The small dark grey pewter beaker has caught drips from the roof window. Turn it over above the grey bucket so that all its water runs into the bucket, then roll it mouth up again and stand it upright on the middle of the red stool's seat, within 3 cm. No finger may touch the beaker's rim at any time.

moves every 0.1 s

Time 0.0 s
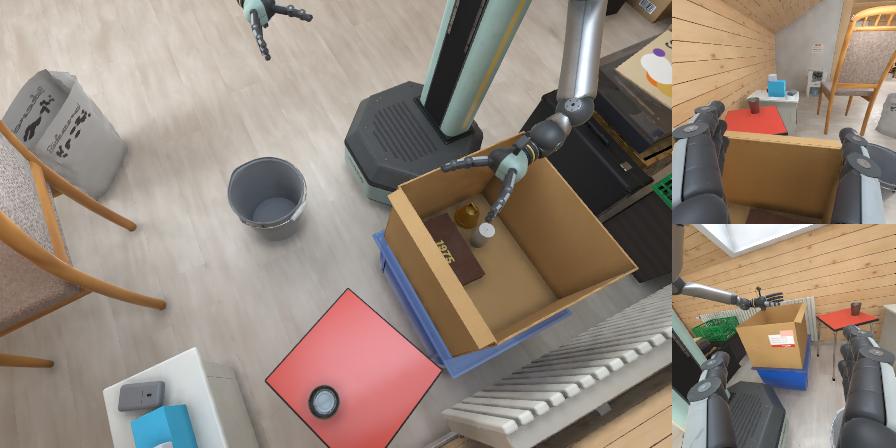C565 R467674467565507424424513436126t500425645i523574647m500574647r477574647e467608564 L575685354417507445446509584126t500576645i523426647m500426647r477426647e642635457

R501499500 L501500500
hold
L500500497499499500500
L498499493498498500500
L497499489497498500500
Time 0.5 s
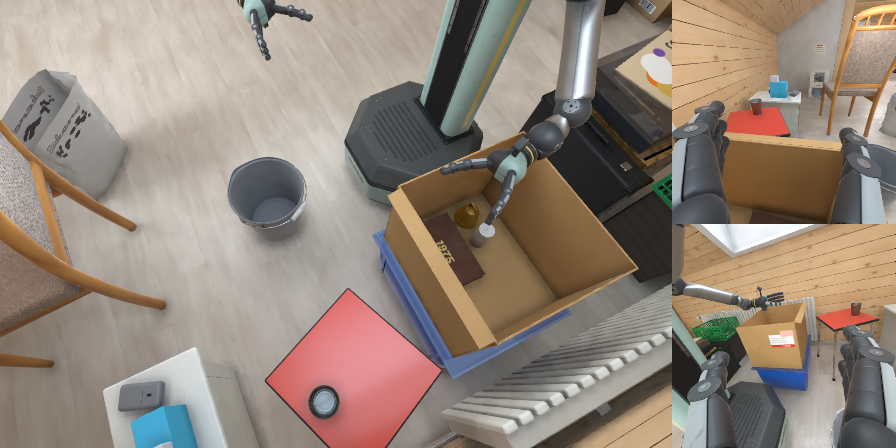C565 R467674467565507424424513436126t500425645i523574647m500574647r477574647e467608564 L575685352417506444445510583126t500576645i523426647m500426647r477426647e642636457

L496500485496497500500
L495499480495495500500e485513495
L494498476494493499500e481515495
L492498473494493499500e480516492
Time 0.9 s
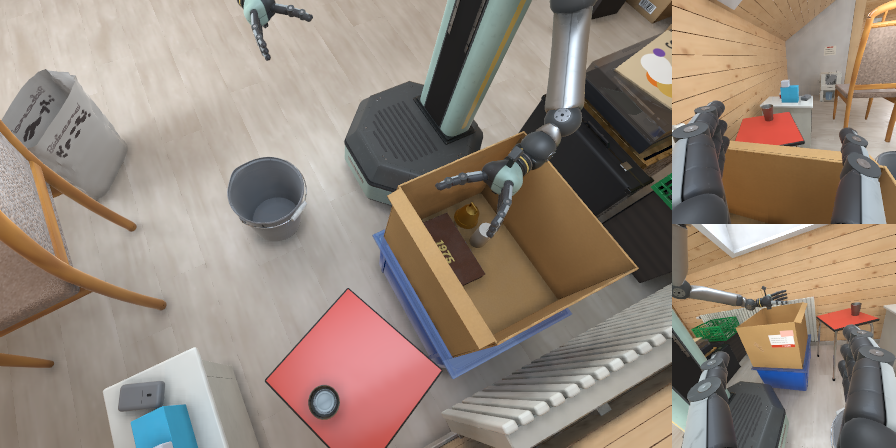C565 R467674467565507424424513436126t500425645i523574647m500574647r477574647e467608564 L572685342422502437438517577126t500576645i523426647m500426647r477426647e636641454

L492498469493492499500e477518490
L491497466493490499500e474518489
L490497464493489499500e471518488
L490496461493488500500e467518486
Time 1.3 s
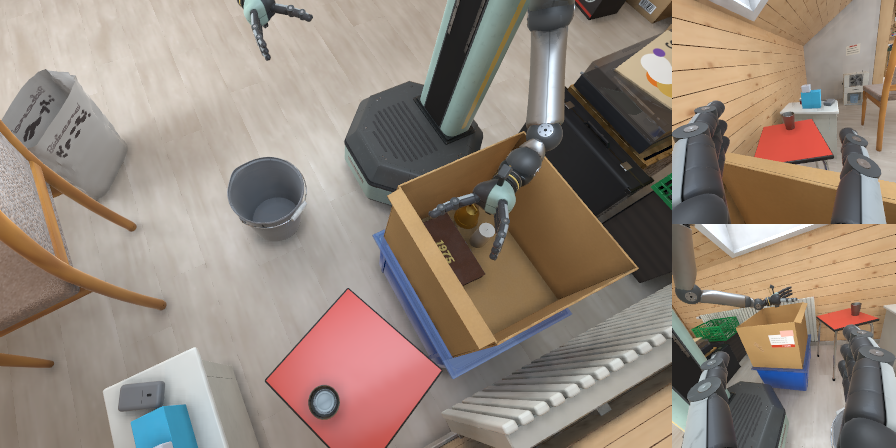C565 R467674467565507424424513436126t500425645i523574647m500574647r477574647e467608564 L568684328431496428430525566126t500576645i523426647m500426647r477426647e625649449

L490495460494487500500e463518485
L490494460494486499500e461516484
L488494459495485499500e458514482
L488494460497485500500e456512481
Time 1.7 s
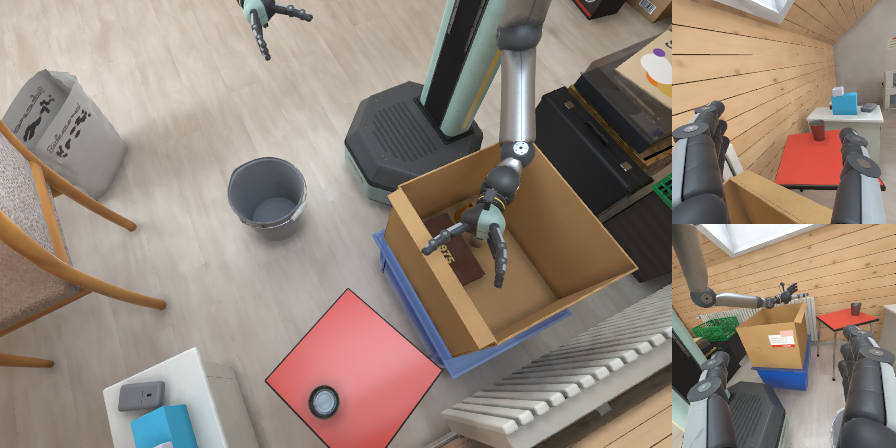C565 R467674467565507424424513436126t500425645i523574647m500574647r477574647e467608564 L563681307449489415417531546126t500576645i523426647m500426647r477426647e609656441

L487494460498485501500e453510480
L487495462500485501500e452506480
L486495463501485501500e450503479
L483496465503486501500e450499478
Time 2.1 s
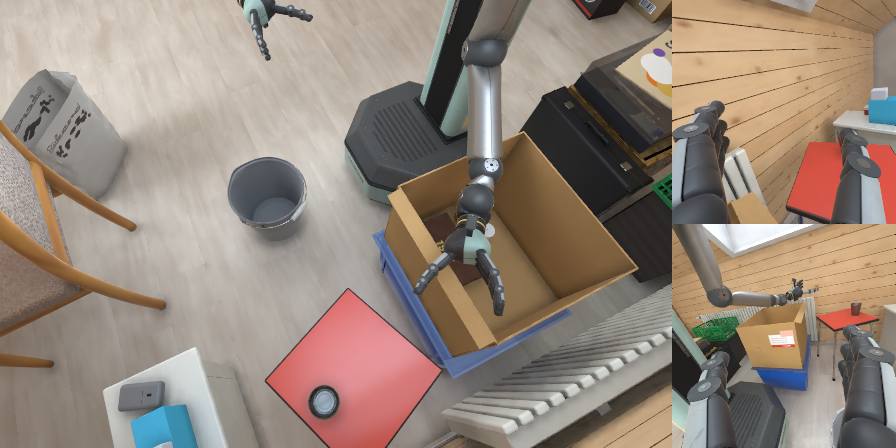C565 R467674467565507424424513436126t500425645i523574647m500574647r477574647e467608564 L557679290469488406408530526126t500576645i523426647m500426647r477426647e588659432

L480496467504487502500e449495478
L479495470505488502500e450491479
L476496473507489503500e451488480
L473496475508491503500e452485480
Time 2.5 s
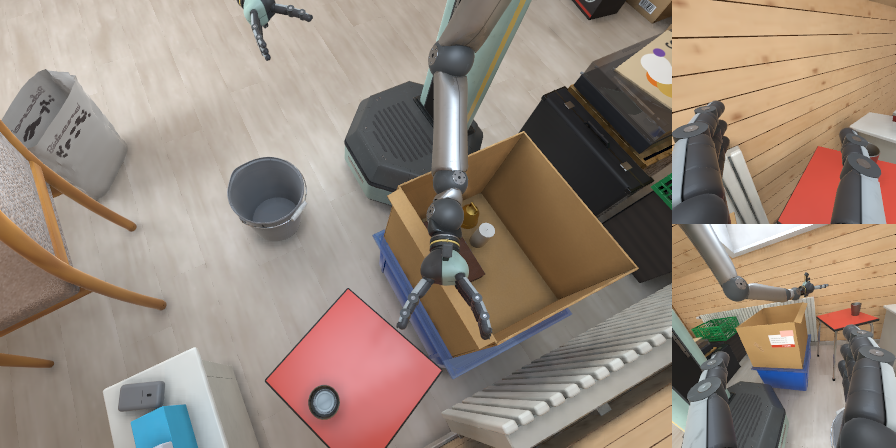C565 R467674467565507424424513436126t500425645i523574647m500574647r477574647e467608564 L547678277486496401404524513126t500576645i523426647m500426647r477426647e566655422

L470495478508492504500e454481480
L468494480509493504500e457478481
L465493482509495504500e459476482
L464492486509497504500e463476483
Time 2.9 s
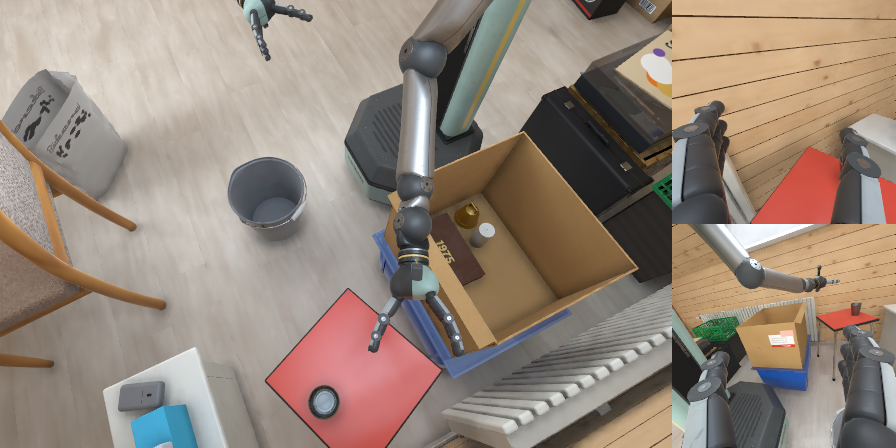C565 R467674467565507424424513436126t500425645i523574647m500574647r477574647e467608565 L532676268494508400402517507126t500576645i523426647m500426647r477426647e548646413

L462490488509498505500e465474485
L463489490509499505500e469473486
L462488492509500504500e472473487
L464487494508501504500e476475488
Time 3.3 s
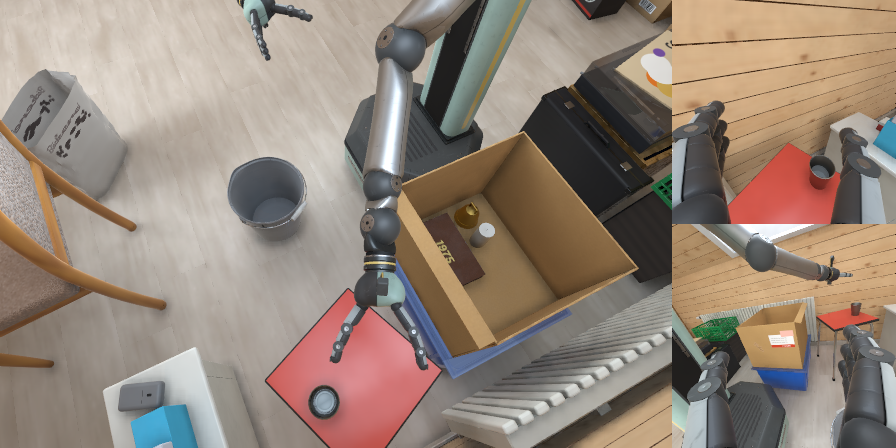C565 R467674467565507424424513436126t500425645i523574647m500574647r477574647e467608565 L515671264494520402401510508126t500576645i523426647m500426647r477426647e534635407

L466486495506502504500e479476490
L468486497506502504500e482477491
L472486498505502503500e485479492
L476488499504502503500e488482493
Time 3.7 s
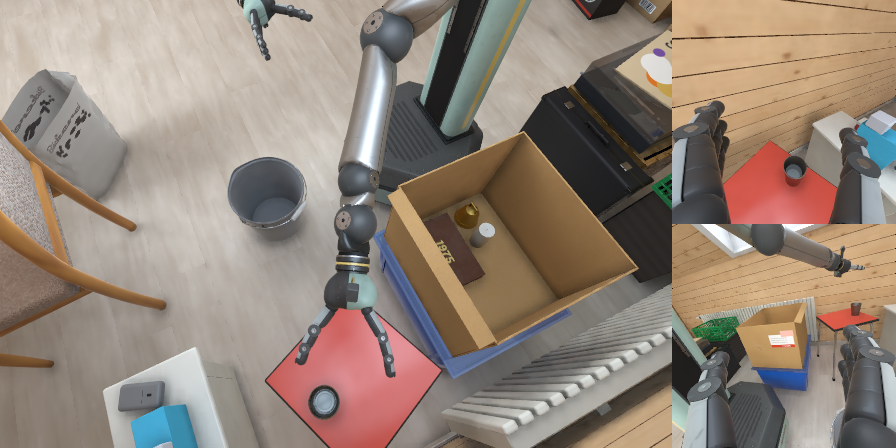C565 R467674467565507424424513436126t500425645i523574647m500574647r477574647e467608565 L501666263490527404401504511126t500576645i523426647m500426647r477426647e526625404

L480489499504502503500e491486494
L484490500503502502500e493488495
L489493500502502501500e495491496
L494496500501501501500
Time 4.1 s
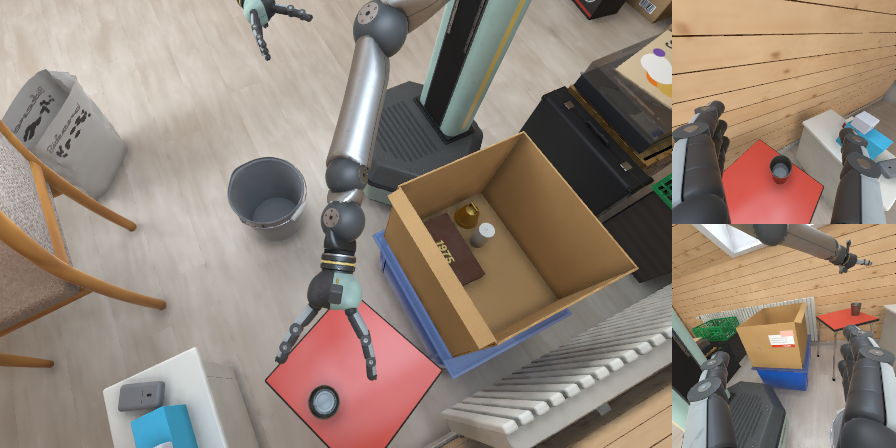C565 R467674467565507424424513436126t500425645i523574647m500574647r477574647e467608565 L495663262487531406401501514126t500576645i523426647m500426647r477426647e522620402

L499497500
hold
hold
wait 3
L502499501
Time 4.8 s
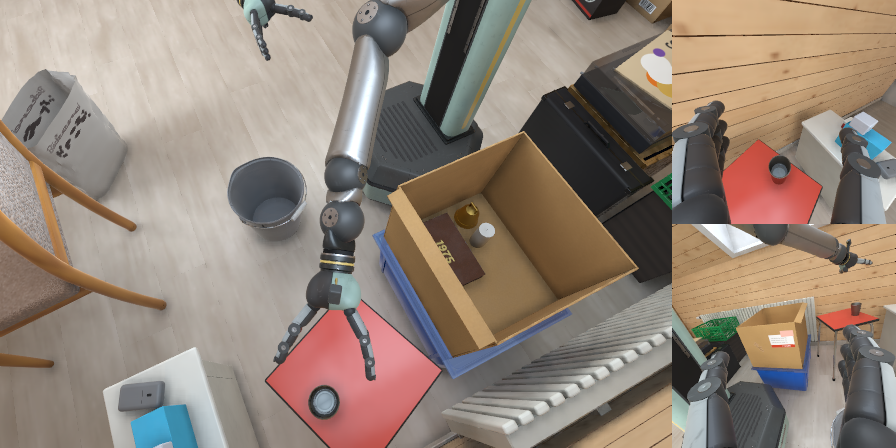C565 R467674467565507424424513436126t500425645i523574647m500574647r477574647e467608565 L495662262487531406401500514126t500576645i523426647m500426647r477426647e522620402

hold
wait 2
R501500500 L501500500
R501503500e500505498 L501503500e501503498
R501507501e500509498 L501507500e500508498
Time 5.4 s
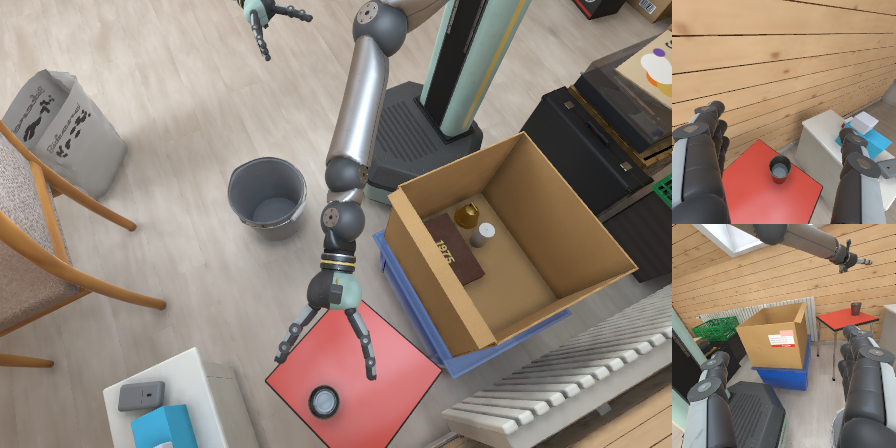C565 R467675467565507424424513436126t500425645i523574647m500574647r477574647e467609565 L495663262487531406401500514126t500576645i523426647m500426647r477426647e522620403

R501512501e499513498 L501511500e500513498
R500516500e499517498 L501515500e500517498
R501519500e500522498 L501519500e501520498
R501522500e500524497 L500522501e502522498
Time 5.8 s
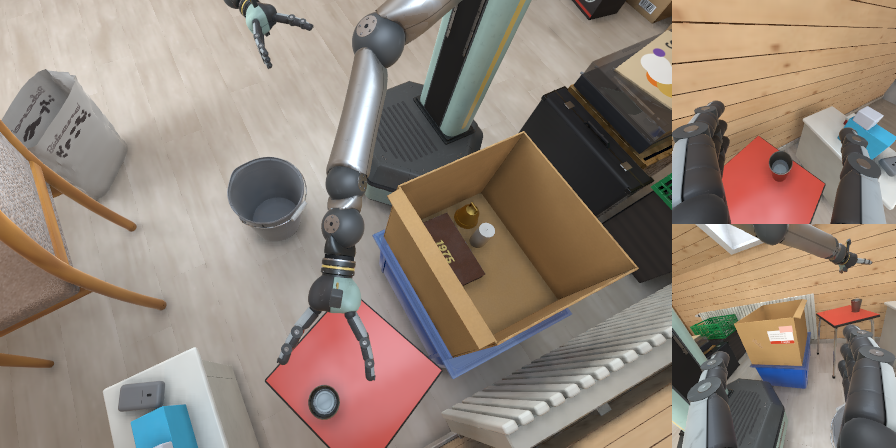C565 R467682467565507424424513436126t500425645i523574647m500574647r477574647e467616564 L495670262487531406401500514126t500576645i523426647m500426647r477426647e522627402

R501525500e500524495 L501525501e502522497
R501523500e500523496 L501523500e502521497
R501521501e500522498 L501520500e501521497
R501519501e500521498 L501519500e501520498
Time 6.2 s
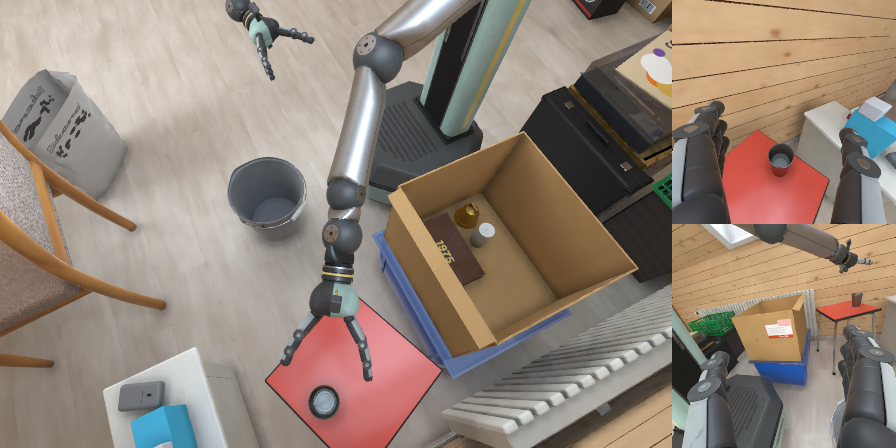C565 R467693467565507424424513436126t500425645i523574647m500574647r477574647e467626564 L495681262487531406401500514126t500576645i523426647m500426647r477426647e522637402

R500518500e500520499 L501518500e500519498
R500519500e500521499 L501518500e500520499
R501520500e500522498 L501520501e501521499
R501519500e500521498 L501519501e501520499
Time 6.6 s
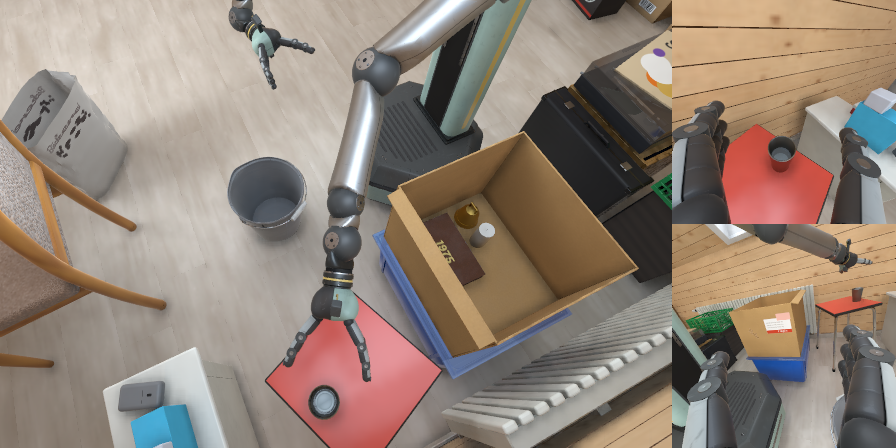C565 R467702467565507424424513436126t500425645i523574647m500574647r477574647e467635564 L495690262487531406401500514126t500576645i523426647m500426647r477426647e522646402

R501519500e500521498 L501519500e501520498
R501519500e500521498 L501519500e501520498
R501518500e500520499 L501518500e500519498
R500519500e500521498 L501519500e500520498
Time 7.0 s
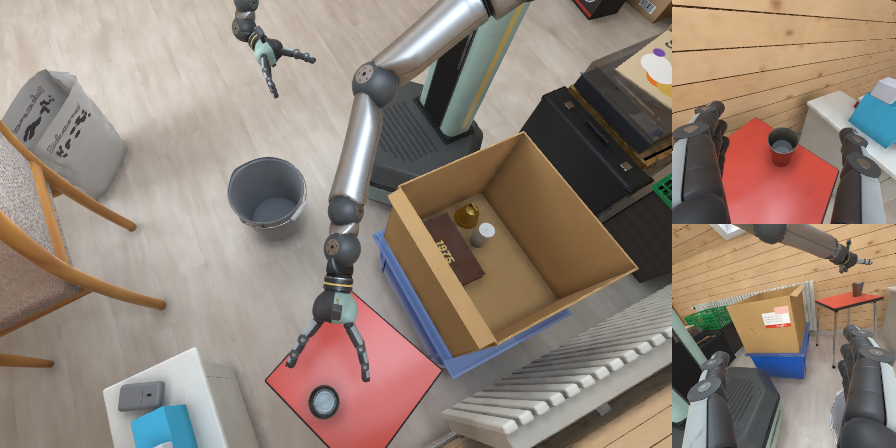C565 R468711467565507424424513436126t500425645i523574647m500574647r477574647e467643564 L495698262487531406401500514126t500576645i523426647m500426647r477426647e522655402

R500521501e500522498 L501521500e501521498
R501519500e500521499 L501519500e501520499
R501519500e500521499 L501519501e500520499
R501519500e500521498 L500519501e500520499
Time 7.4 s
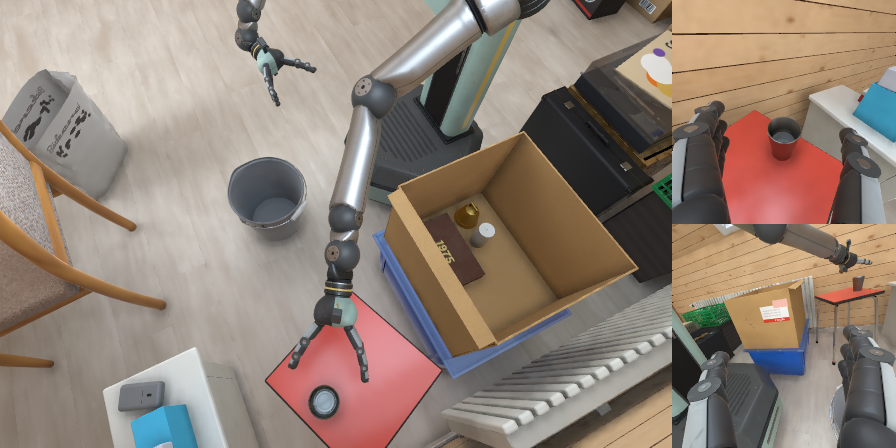C565 R467719467565507424424513436126t500425645i523574647m500574647r477574647e467653564 L495707262487531406401500514126t500576645i523426647m500426647r477426647e522664402

R500519500e500521498 L500519500e501520498
R500520500e500521498 L501520500e501521498
R501521501e500522498 L501520500e501521498
R501519500e500521499 L501519500e501520499
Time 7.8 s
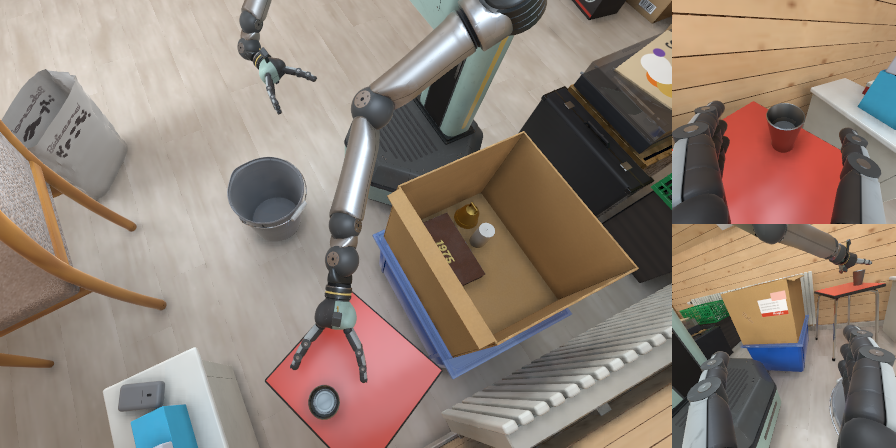C565 R467728467565507424424513436126t500425645i523574647m500574647r477574647e467662564 L495716262487531406401500514126t500576645i523426647m500426647r477426647e523673402

R501519500e500521499 L501519500e500520499
R501520500e500521499 L501520501e500521499
R501519501e500521499 L500518501e500521499
R500515500e500519501 L500515500e499519499
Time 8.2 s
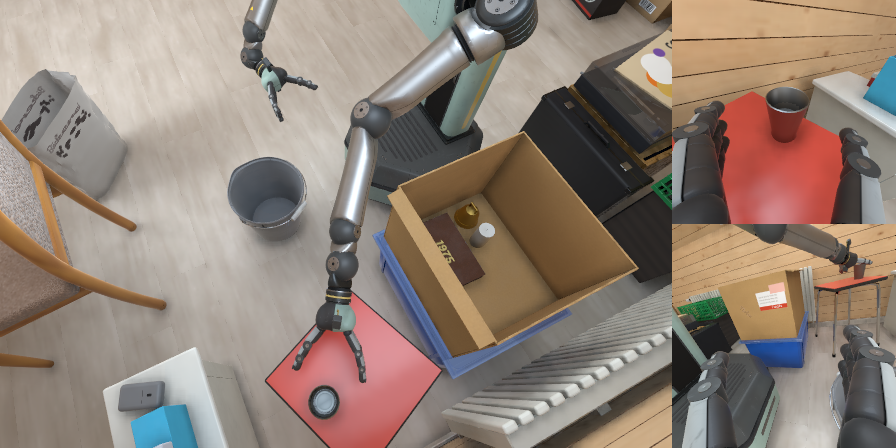C565 R467738467565507424424513436126t500425645i523574647m500574647r477574647e467671564 L495726263487531406401500514126t500576645i523426647m500426647r477426647e522683402

R500511500e500516502 L501511500e498516500
R501507500e500510500 L501507500e500510500
hold
L501501501
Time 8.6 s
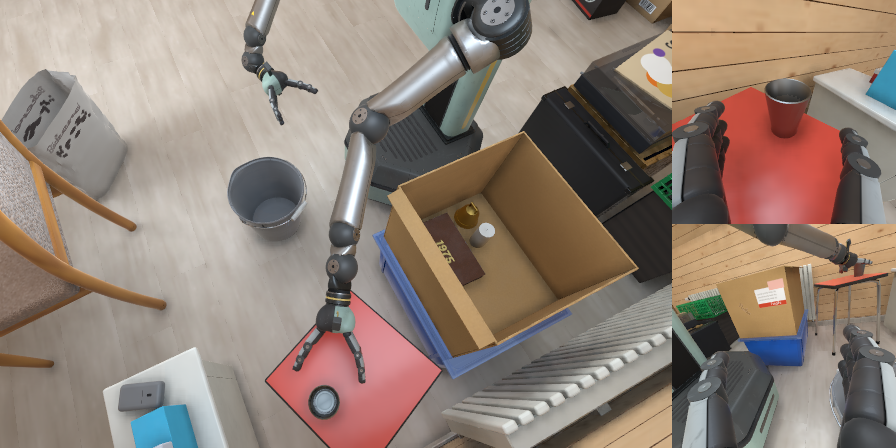C565 R467741467565507424424513436126t500425645i523574647m500574647r477574647e467675565 L495729262487531406401500514126t500576645i523426647m500426647r477426647e522687402

hold
hold
hold
L500502497t500498500i500502500m500502500r500502500
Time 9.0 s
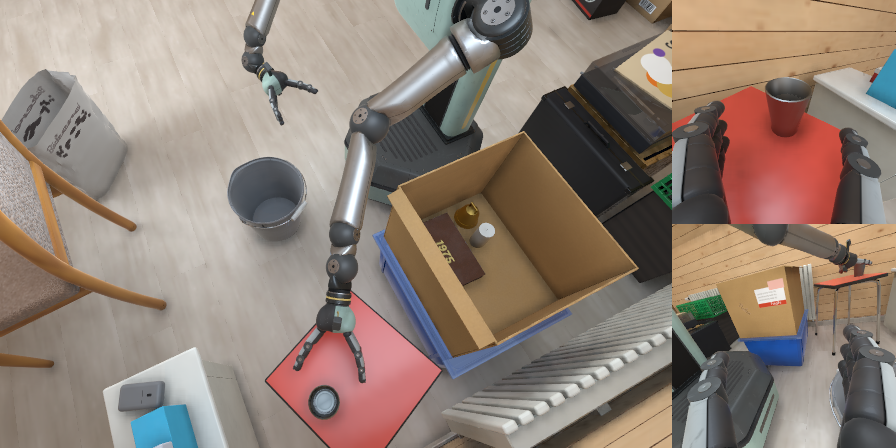C565 R467741467565507424424513436126t500425645i523574647m500574647r477574647e467675565 L495729263487531406401500514126t500576645i523426647m500426647r477426647e522687403

L499505494t500495500i500505500m500505500r500505500
L500508488t500492500i500508500m500508500r500508500
L499510483t500490500i500510500m500510500r500510500
L498510478t500490500i500510500m500510500r500510500
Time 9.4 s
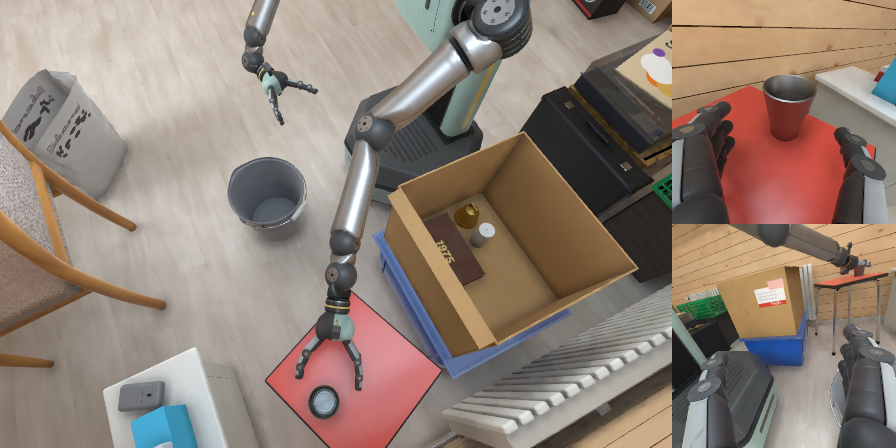C565 R467741467565507424424513436126t500425645i523574647m500574647r477574647e467675565 L494732258487531406401500514120t500570645i523433647m500433647r477433647e525687395

L497509477t500491500i500511500m500511500r500511500
L498506480t500493500i500504500m500504500r500504500
L498503484t500494500i500504500m500504500r500504500
L499500489t500502500i500501500m500501500r500501500
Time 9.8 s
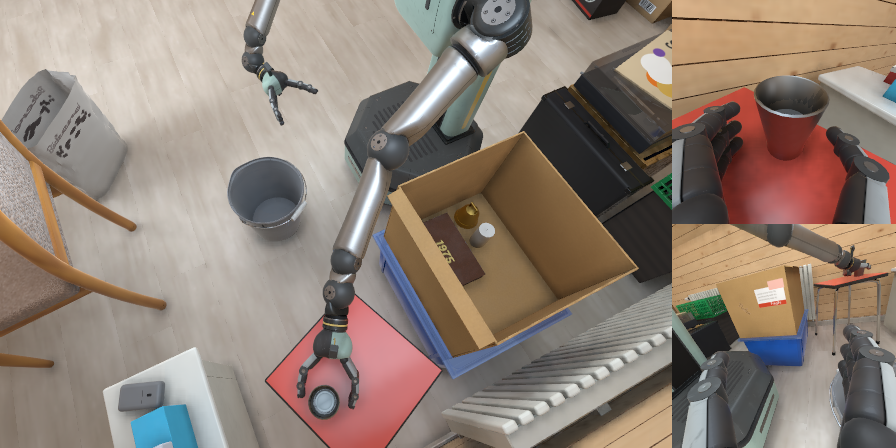C565 R467741467565507424424513436126t500425645i523574647m500574647r477574647e467675565 L493736248487531406401500514099t500559646i523443647m500443647r477443647e533685381

L500499494t500495501i500506500m500506500r500506500
R500500501 L500499498t500502499i500502500m500502500r500502500
Lt500497499
Lt500496500i500502500m500502500r500502500
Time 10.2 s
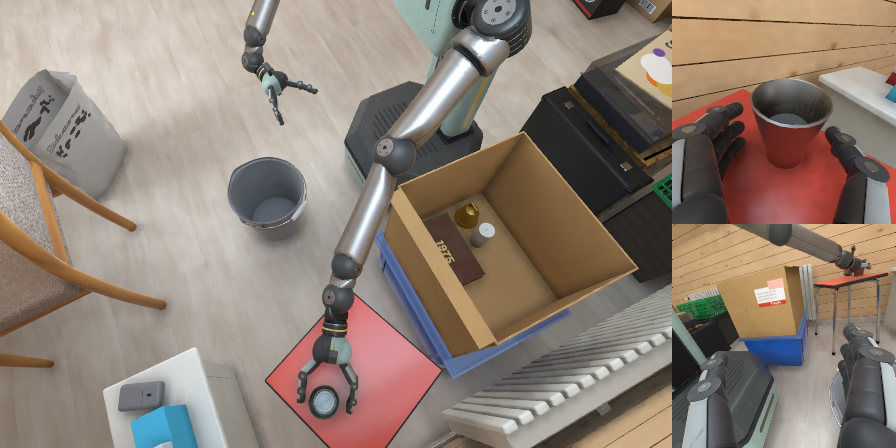C565 R467742467565507424424513436126t500425645i523574647m500574647r477574647e467675565 L492737246487531406401500514095t500558646i523446647m500446647r477446647e535684377

Lt500487500i500506500m500506500r500506500
Lt500498500i500501500m500501500r500501500
Lt500497500i500503500m500503500r500503500
Lt500500499i500504500m500504500r500504500
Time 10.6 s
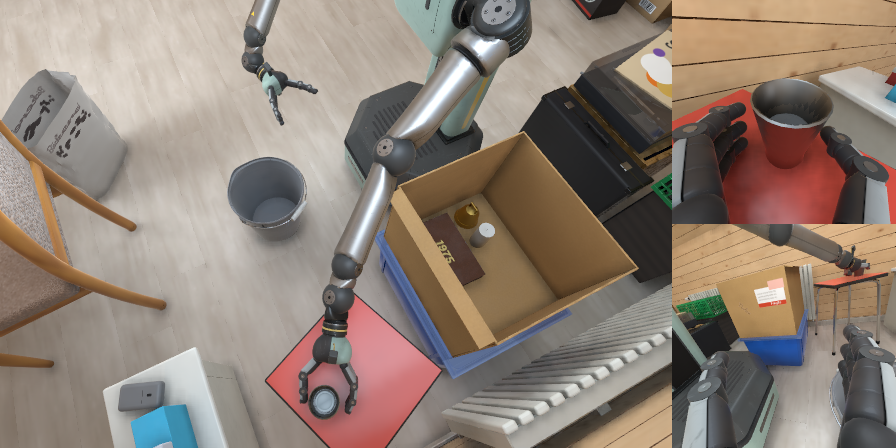C565 R467742467565507424424513436126t500425645i523574647m500574647r477574647e467675564 L493737246487531406401500514086t500552646i523449647m500449647r477449647e535684377

Lt500498500
Lt500497500i500504500m500504500r500504500
Lt500496500i500505500m500505500r500505500
Li500505500m500505500r500505500
Lt500497500i500505500m500505500r500505500
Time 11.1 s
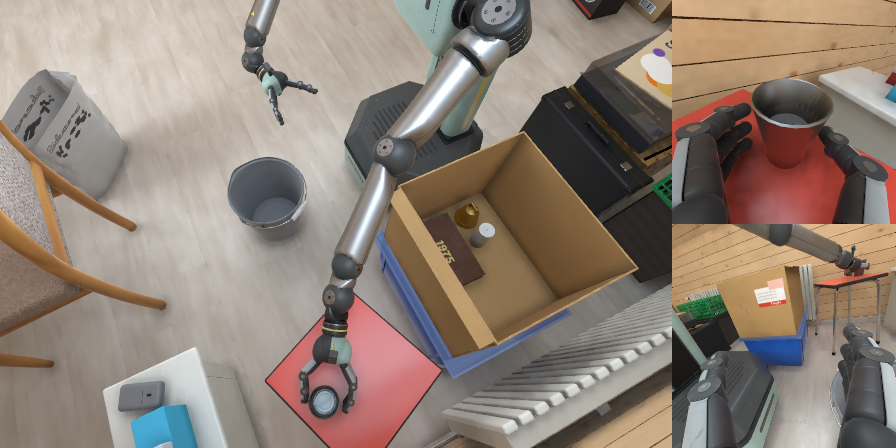C565 R467742467565507424424513436126t500425645i523574647m500574647r477574647e467675564 L493737246487531406401500514076t500549645i523456647m500456647r477456647e535684377

Lt500497500i500505500m500505500r500505500
Lt500496500i500505500m500505500r500505500
Li500505500m500505500r500505500
Lt500496500i500505500m500505500r500505500
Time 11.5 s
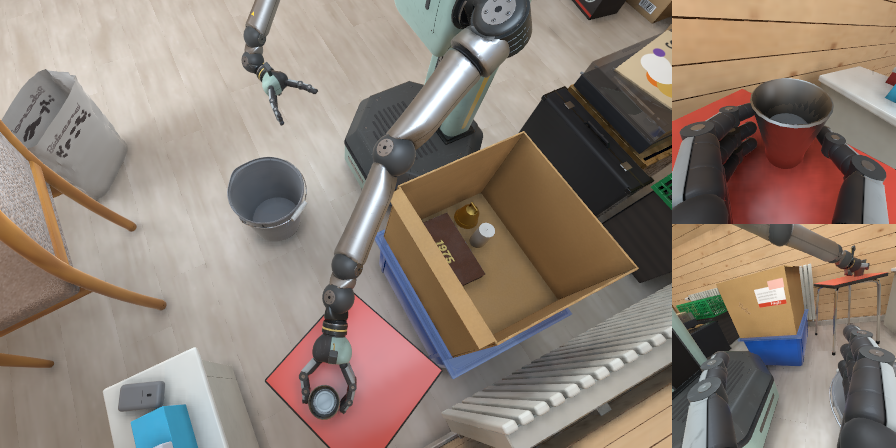C565 R467742467565507424424513436126t500425645i523574647m500574647r477574647e467675564 L493737246487531406401500514068t500546645i523461647m500461647r477461647e535684377

Lt500496500i500505500m500505500r500505500
Lt500496500i500505500m500505500r500505500
Lt500496500i500505500m500505500r500505500
Lt500495500i500505500m500505500r500505500
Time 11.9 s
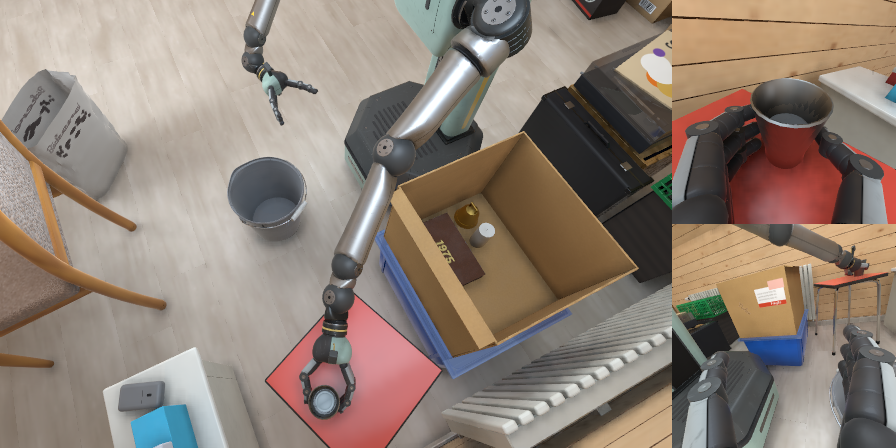C565 R467742467565507424424513436126t500425645i523574647m500574647r477574647e467675564 L493737246487531406401500514058t500542645i523466647m500466647r477466647e535684377

Lt500495500i500505500m500505500r500505500
Lt500500499i500500499m500506500r500506500
Lm500501500r500506500
Lt500495499i500503499m500502499r500502499
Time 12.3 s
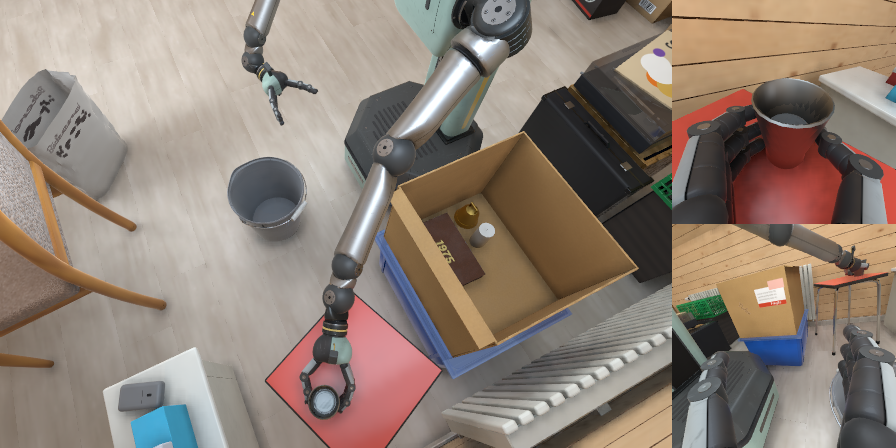C565 R467742467565507424424513436126t500425645i523574647m500574647r477574647e467675564 L493737246487531406401500514055t500542645i523467646m500470647r477471647e535684377

Lt500484498i500508499m500506498r500505498
Lt500476495i500512498m500511497r500509497
Lt500475495i500513498m500512498r500511498
Lt500475495r500512498
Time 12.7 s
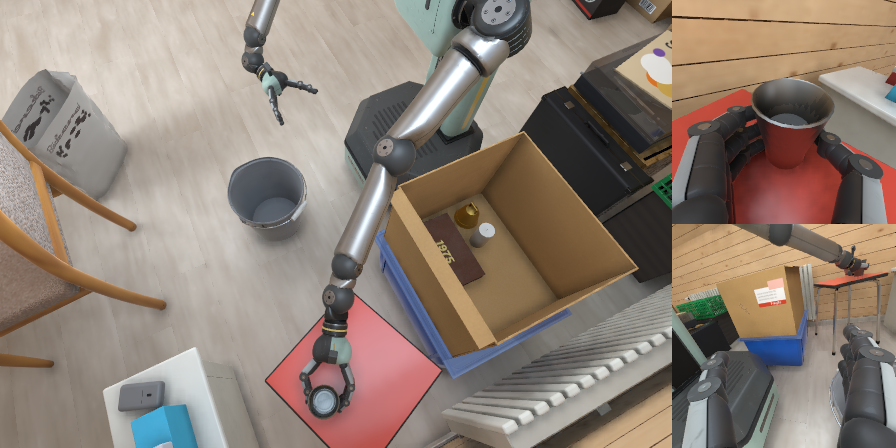C565 R467742467565507424424513436126t500425645i523574647m500574647r477574647e467675564 L492737246487531406401500514052t500540645i523469646m500470646r477471646e535684377

Li500513498
Lm500513497r500512497
Lt500476495
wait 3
L501497500
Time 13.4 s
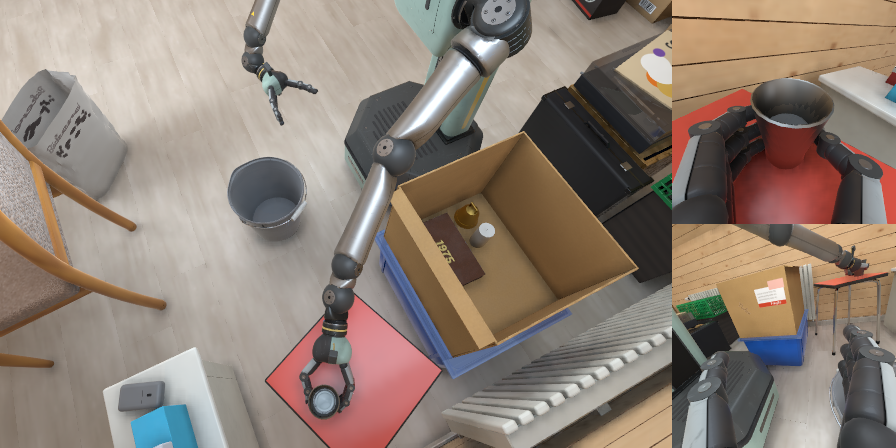C565 R467742467565507424424513436126t500425645i523574647m500574647r477574647e467675565 L492737246487531406401500514052t500539645i523469646m500470647r477471647e535684377

hold
hold
hold
L500494502
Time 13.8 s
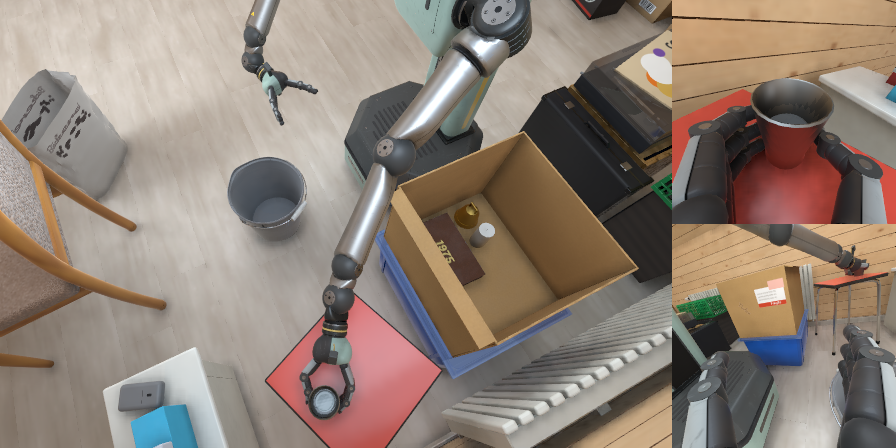C565 R467742467565507424424513436126t500425645i523574647m500574647r477574647e467675564 L493737246487531406401500514052t500539645i523469647m500470647r477472647e535683377

L500489502
L500482503
L500477505
L498474508
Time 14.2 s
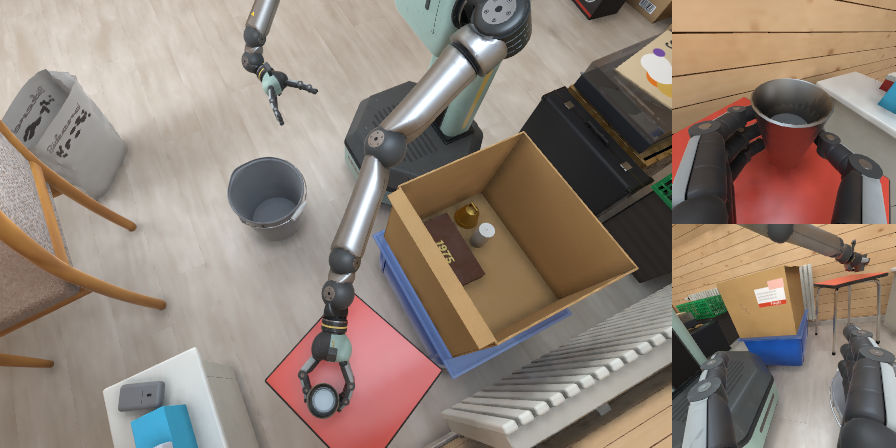C565 R467742467565507424424513436126t500425645i523574647m500574647r477574647e467675565 L492729248486531406401500514052t500539645i523469647m500470647r477472647e530683382

L497475510
L497481510
L499488508
R501499500
